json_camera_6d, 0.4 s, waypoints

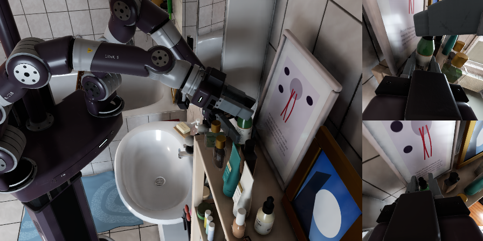R 150 -28 778, 89 44 7, -26 64 -72, 30. L 150 32 829, 44 65 -61, -90 29 -33, 35. Camera 2066, 0 -75 -66
{"right": {"position": [0.150, -0.028, 0.778], "rotation": [0.365, -0.630, -0.686, -0.259, 0.638, -0.725], "gripper": 0.030}, "left": {"position": [0.150, 0.032, 0.829], "rotation": [0.036, -0.698, -0.715, -0.896, 0.295, -0.333], "gripper": 0.035}}

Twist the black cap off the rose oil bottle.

{"right": {"position": [0.150, -0.028, 0.778], "rotation": [0.338, -0.588, -0.735, -0.447, 0.587, -0.675], "gripper": 0.030}, "left": {"position": [0.150, 0.032, 0.829], "rotation": [0.037, -0.698, -0.715, -0.896, 0.294, -0.334], "gripper": 0.020}}
